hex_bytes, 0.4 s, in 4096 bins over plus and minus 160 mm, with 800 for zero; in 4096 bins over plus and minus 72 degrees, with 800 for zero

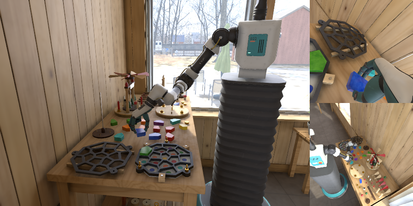R -79 423 922, -1 100 0, -96 0 -27, 39, tips 15 17 124, 24 71 126, 6 71 126, -10 41 57, -21 40 52. Base. Camera 489, 0 29 96, 100 0 0

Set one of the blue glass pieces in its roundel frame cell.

94173F8017FF804638BDC8008008008008008008008008008018067F47FA8107F7800800800
